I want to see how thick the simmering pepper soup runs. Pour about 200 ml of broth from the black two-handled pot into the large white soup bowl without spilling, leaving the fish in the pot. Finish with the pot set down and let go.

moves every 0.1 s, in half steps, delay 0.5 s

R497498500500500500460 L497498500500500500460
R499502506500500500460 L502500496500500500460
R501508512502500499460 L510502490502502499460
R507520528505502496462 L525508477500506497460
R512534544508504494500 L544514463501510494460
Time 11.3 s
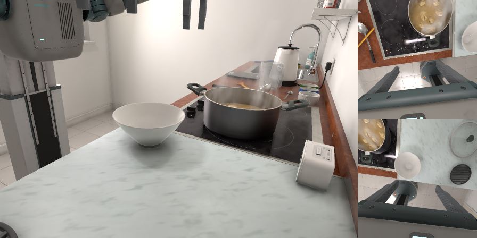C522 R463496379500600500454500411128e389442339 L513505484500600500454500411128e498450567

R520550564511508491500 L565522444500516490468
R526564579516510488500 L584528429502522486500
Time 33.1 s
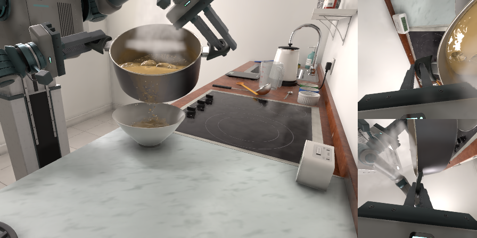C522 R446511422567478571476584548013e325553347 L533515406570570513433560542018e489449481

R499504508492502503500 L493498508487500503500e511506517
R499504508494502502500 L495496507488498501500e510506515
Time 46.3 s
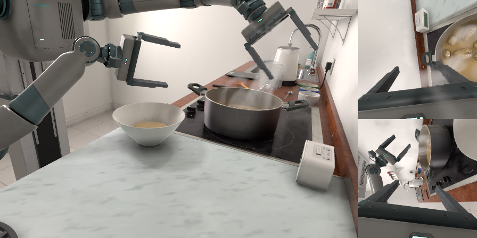C522 R495533442588518544474596513128e382570369 L584525421554571455436570531128e509471528

hold
hold
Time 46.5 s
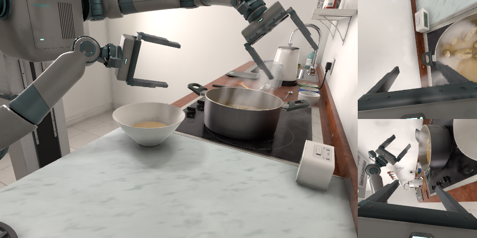C522 R495533442588518544474596513128e382570369 L584525421554571455436570531128e509471528

hold
hold
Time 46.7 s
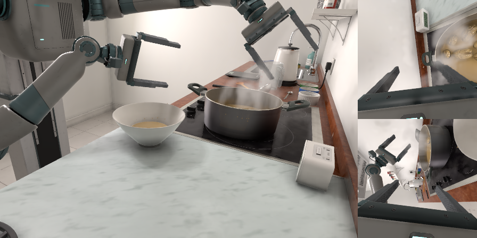C522 R495533442588518544474596513128e382570369 L584525421554571455436570531128e509471528

hold
hold
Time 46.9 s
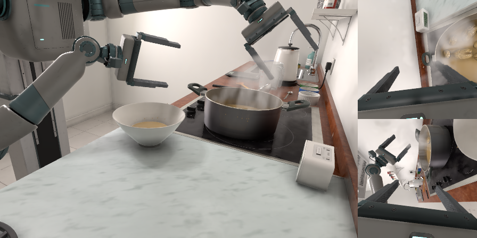C522 R495533442588518544474596513128e382570369 L584525421554571455436570531128e509471528

hold
hold
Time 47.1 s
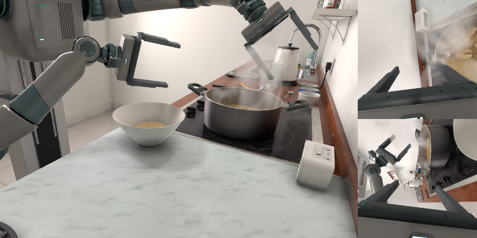C522 R495533442588518544474596513128e382570369 L584525421554571455436570531128e509471528

hold
hold
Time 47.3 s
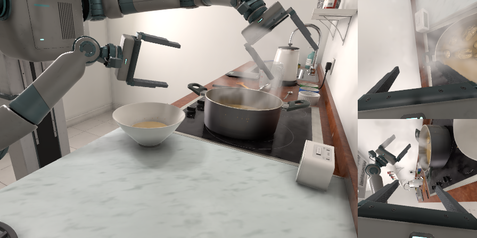C522 R495533442588518544474596513128e382570369 L584525421554571455436570531128e509471528

hold
hold
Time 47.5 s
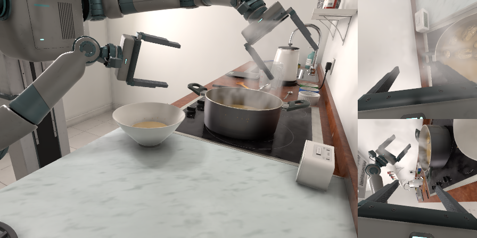C522 R495533442588518544474596513128e382570369 L584525421554571455436570531128e509471528

hold
hold
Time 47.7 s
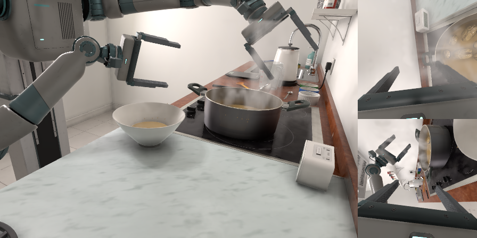C522 R495533442588518544474596513128e382570369 L584525421554571455436570531128e509471528

done
